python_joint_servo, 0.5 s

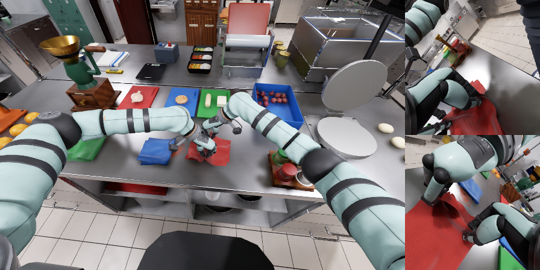R joints 62 19 -47 64 103 -80 -24, 528 25 914, 0 1 -100, 3 100 1, 1, tips 12 28 105, 17 40 105, 4 41 105. L joints 70 44 -77 97 111 -53 -21, 434 27 914, 0 -1 -100, 3 100 -1, 0, tips 10 -28 105, 14 -41 105, 4 -41 105. Torso joints 299. Base. Head 6 46. Camera 111 8 1424, 64 7 -77, 10 -100 -1
right.servo_j([1.088, 0.331, -0.818, 1.117, 1.791, -1.388, -0.425])
right.gripper.move(0.001)
right.move_thumb(0.012, 0.028, 0.105)
right.move_index(0.017, 0.040, 0.105)
right.move_middle(0.004, 0.041, 0.105)
left.servo_j([1.217, 0.771, -1.336, 1.685, 1.929, -0.924, -0.373])
left.gripper.move(0.000)
left.move_thumb(0.010, -0.028, 0.105)
left.move_index(0.014, -0.041, 0.105)
left.move_middle(0.004, -0.041, 0.105)
torso.move(0.299)
base.move(0.000, 0.000, 0.000)
head.move(0.098, 0.799)

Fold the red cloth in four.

right.servo_j([1.110, 0.350, -0.815, 1.150, 1.812, -1.415, -0.381])
right.gripper.move(0.000)
right.move_thumb(0.014, 0.045, 0.098)
right.move_index(0.016, 0.029, 0.100)
right.move_middle(0.004, 0.036, 0.102)
left.servo_j([1.245, 0.791, -1.327, 1.713, 1.950, -0.944, -0.343])
left.move_thumb(0.014, -0.047, 0.098)
left.move_index(0.017, -0.029, 0.100)
left.move_middle(0.004, -0.036, 0.103)
head.move(0.100, 0.799)
